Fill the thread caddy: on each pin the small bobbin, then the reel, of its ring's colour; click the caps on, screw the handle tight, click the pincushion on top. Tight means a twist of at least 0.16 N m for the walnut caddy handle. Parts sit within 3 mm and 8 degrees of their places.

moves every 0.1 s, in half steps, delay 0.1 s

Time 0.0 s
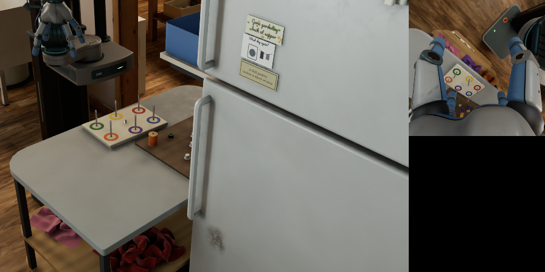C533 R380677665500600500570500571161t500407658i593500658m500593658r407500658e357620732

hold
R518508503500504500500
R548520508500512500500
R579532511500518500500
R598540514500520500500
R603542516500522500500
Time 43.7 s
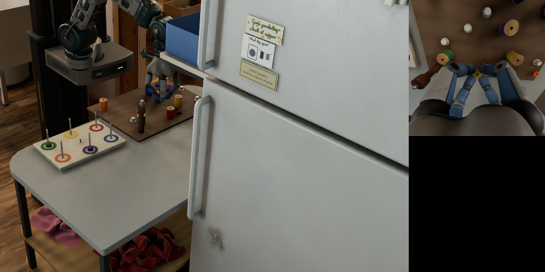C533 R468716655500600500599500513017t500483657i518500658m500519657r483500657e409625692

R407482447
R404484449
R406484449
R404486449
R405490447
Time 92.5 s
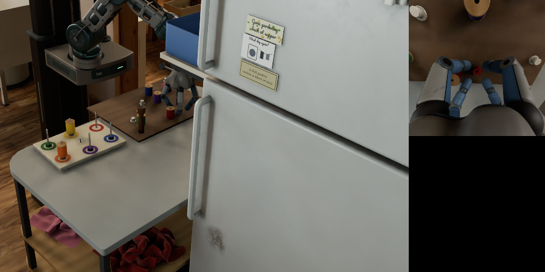C533 R489736668499600500600501508042t500469657i530500657m500530657r470500658e433633693

hold
R500504500
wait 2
Rt500505500i496500500m500496500r505500500
hold
Rt500505500i496500500m500496500r506500500
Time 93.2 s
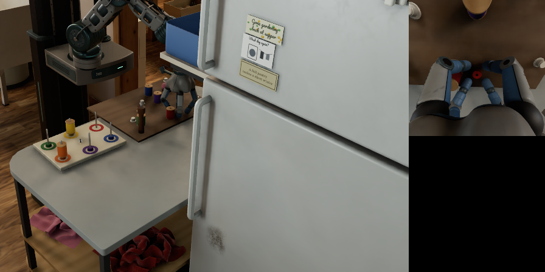C533 R489737668500600500600500507038t500472658i528500657m500529657r472500658e434633693

Rt500505500i496500500m500496500r506500500
Rt500505500i496500500m500496500r506500500
Rt500505500i496500500m500496500r506500500
Rt500505500i496500500m500496500r506500500
Rt500505500i496500500m500496500r506500500
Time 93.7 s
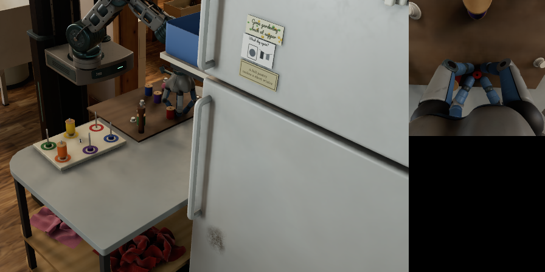C533 R489737668500600500600500507024t500480658i522500657m500523657r481500658e434633693

Rt500505500i496500500m500496500r506500500
Rt500505500i495500500m500495500r506500500
Rt500501500i499500500m500499500r502500499
Rt500503497i495500497m500495497r506500496
hold
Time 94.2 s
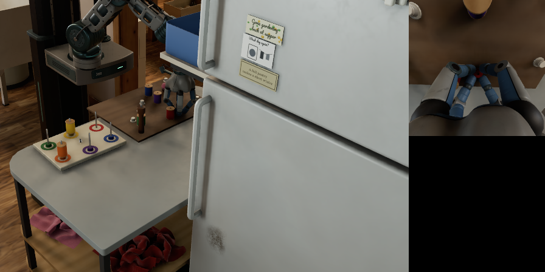C533 R489737668500600500600500507017t500484658i520500658m500520658r485500658e433633693

Rm500496498
Rt500503499r505500498
hold
R498482499
R496450499
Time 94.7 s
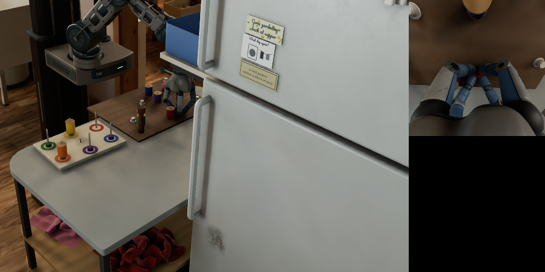C533 R489736668500600500600500508017t500484657i520500657m500519657r485500658e433633693

R488422493
R473410486
R452416475
R433434464
R416454455
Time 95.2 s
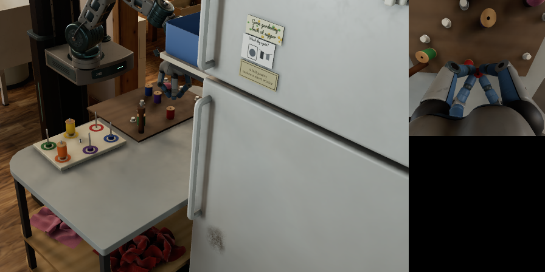C533 R479716663500600500600500508017t500484657i520500657m500520657r485500658e420625695

R408464450
R401470450e426490493
R400476447
R400482447
R400488447
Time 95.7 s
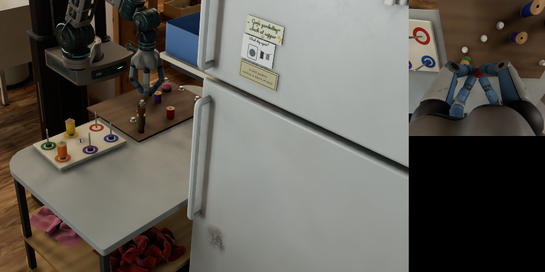C533 R454709650500600500600500508017t500484657i520500657m500520657r485500658e401622694

R398492446
R398496446
R400502447
R400508447
R411514453
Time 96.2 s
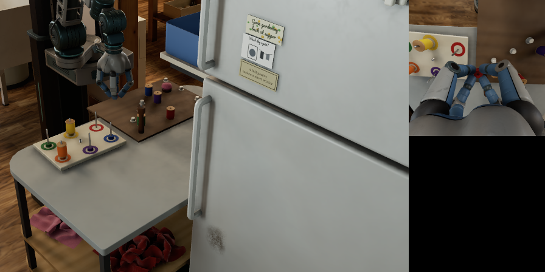C533 R427708636500600500600500508017t500484657i520500657m500520657r485500658e388621692

R429522462
R454528476
R478530490
R494526498
R500514500
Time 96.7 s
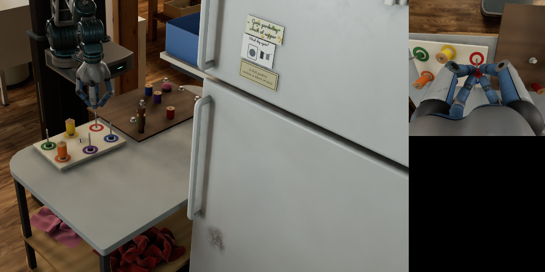C533 R416715630500600500600500508017t500484657i520500657m500520657r485500658e384622689

hold
hold
R499508497
R500518496
R500522496
R501524498
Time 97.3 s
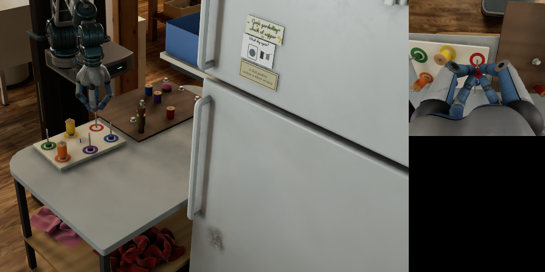C533 R416718630500600500600500507017t500484657i520500657m500520657r485500658e385623687

R500540500
R500556500
R500562500
R500558500
R500542500
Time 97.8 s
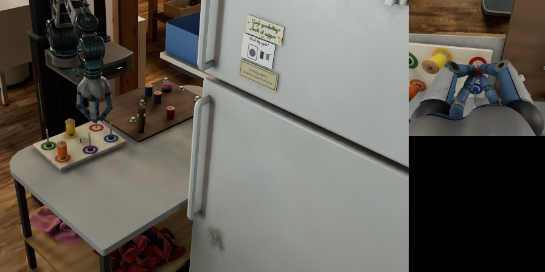C533 R416730629500600500600500508017t500484657i520500657m500519657r485500658e388626682

R500526500t500502499m501496498
R499512502
hold
hold
R500500500i496500499m501497499r504500499
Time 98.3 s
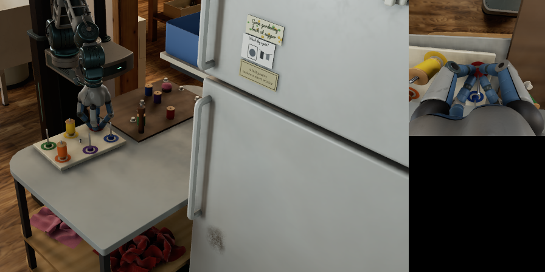C533 R416735630500600500600500508017t500484657i520500657m500519657r485500658e389627680

R500498500t500501500i499500500m500499500r501500500
Rt500499500i501500500m500501500r499500500
R500492500t500497500i503500500m500503500r497500500
R502468501t500495500i505500500m500505500r495500500
R504440501t500485500i514500500m500514500r482500499e483488523
